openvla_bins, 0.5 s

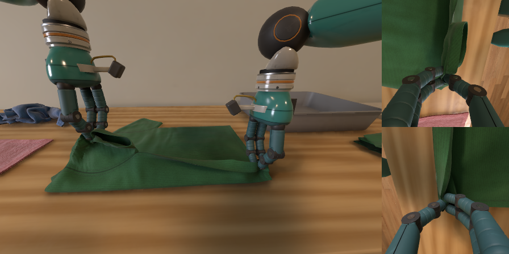R 152 73 292, 1 95 30, -6 -30 95, 0, tips 0 -6 146, 12 6 146, -12 7 146. L -205 8 274, 1 96 29, 6 29 -96, 0, tips 0 4 146, 12 -7 147, -12 -8 147. Base. Head -3 27. Camera 246, 0 -89 -45

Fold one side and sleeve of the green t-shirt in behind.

128 130 138 118 128 128 0 128 128 128 128 128 128 128 128 128 126 139 176 118 128 127 0 128 128 128 128 128 128 128 128 128 128 128 128 128 128
